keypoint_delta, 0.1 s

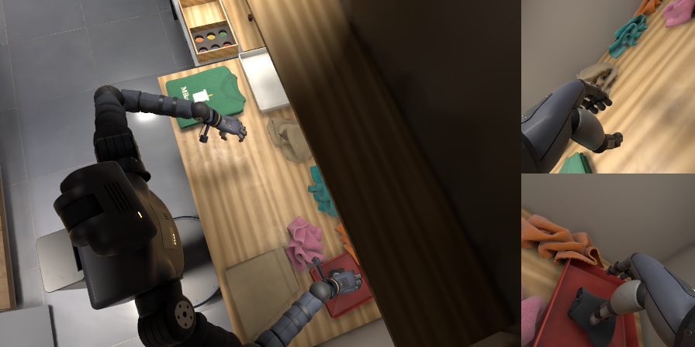R 422 1270 -3, 23 97 6, 94 -24 24, 78, tips 15 3 126, 21 92 128, 4 100 126, -13 98 122, -28 99 105. L -32 1212 560, 9 100 -1, -100 9 4, 50, tips 15 -14 124, 21 -79 125, 4 -79 125, -13 -79 122, -28 -81 110. Base. Camera 2136, 7 95 32, 100 -7 0

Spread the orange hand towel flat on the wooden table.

R496490511498503498509497501t500493498i500502498m500496500r500496500l500497502 L500500500496501500505500500t500500500i500500500m500500500r500501500l500500500
